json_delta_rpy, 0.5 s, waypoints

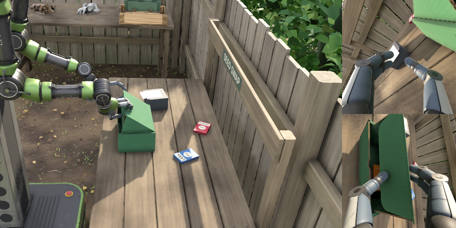R 487 -54 175, 60 60 -54, 65 3 76, 45, tips 0 -33 145, 12 29 147, -12 30 147. L 473 209 124, 96 6 -26, -19 -54 -82, 23, tips 0 21 145, 12 -20 146, -12 -20 147. Base. Camera 516 -1494 1048, 11 85 -52, 99 -9 6

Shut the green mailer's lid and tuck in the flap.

{"right": {"position": {"x": 0.4, "y": 0.3, "z": -0.4}, "rotation": {"roll": 0.0, "pitch": -0.2, "yaw": 0.0}, "grip": 0.34, "thumb": {"thumb_x": 0.0, "thumb_y": 0.7, "thumb_z": 0.1}, "index": {"index_x": 0.0, "index_y": -2.8, "index_z": -0.6}, "middle": {"middle_x": 0.0, "middle_y": -1.2, "middle_z": -0.3}}, "left": {"position": {"x": 37.2, "y": 46.5, "z": -13.9}, "rotation": {"roll": 23.1, "pitch": 3.3, "yaw": 0.5}, "grip": 0.20, "thumb": {"thumb_x": 0.0, "thumb_y": 0.6, "thumb_z": 0.0}, "index": {"index_x": 0.0, "index_y": -0.2, "index_z": -0.1}, "middle": {"middle_x": 0.0, "middle_y": -0.2, "middle_z": 0.0}}}
